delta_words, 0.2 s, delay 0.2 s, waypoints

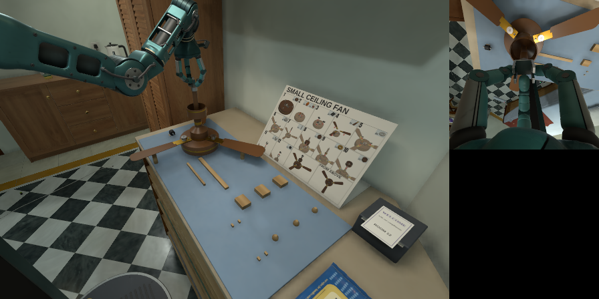R -134 257 800, 0 100 0, 26 0 -97, 18, tips 0 -26 151, 22 13 152, 1 -1 140. Base. Camera 566, -1 58 81, 100 2 0

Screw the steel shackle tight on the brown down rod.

R left 2 cw 8 close 16t500521491i473484484m500500500 B500500500
